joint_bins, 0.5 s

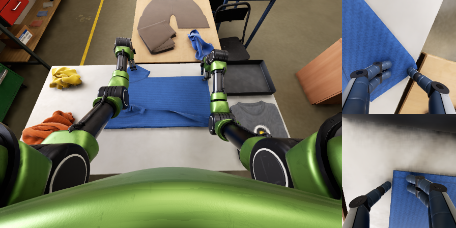R joints 4 26 81 11 -68 164, 690 -239 20, 0 1 -100, -98 -21 0, 31, tips 0 -25 146, 12 23 147, -12 23 147. L joints 1 46 47 -8 -53 -167, 792 251 19, 0 0 -100, 98 21 0, 32, tips 0 25 145, 12 -24 146, -12 -24 147. Torso joints 559. Base. Head -1 66. Camera 94 -1 740, 40 -1 -92, -2 -100 0

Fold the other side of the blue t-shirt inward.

128 128 125 128 131 127 63 128 128 128 128 128 128 128 128 128 128 129 124 128 131 129 63 128 128 128 128 128 128 128 128 128 128 128 128 128 128 128
